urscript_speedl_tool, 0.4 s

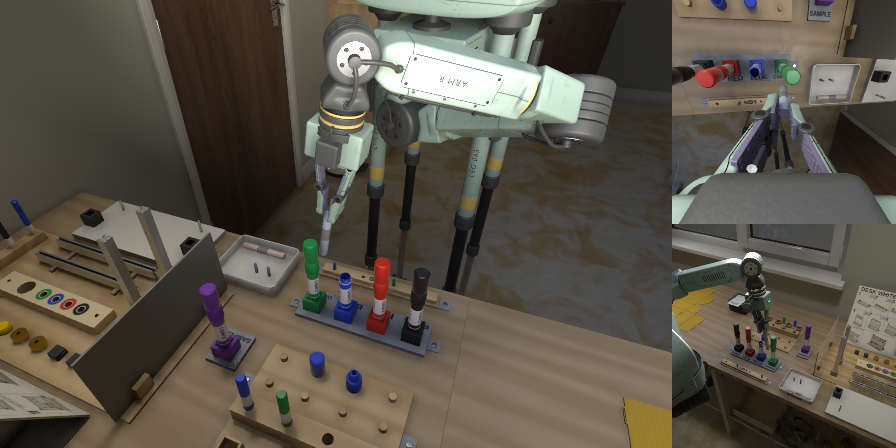R -18 380 532, -14 99 5, -91 -15 38, 13. Base. Camera 1355, -1 62 79, 100 2 0

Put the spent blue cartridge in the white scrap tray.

speedl(in_tool([-0.087, 0.158, 0.129, -0.62, 0.01, 0.00]), a=5)
rq_move(255)
set_base([0.000, 0.000, 0.000])
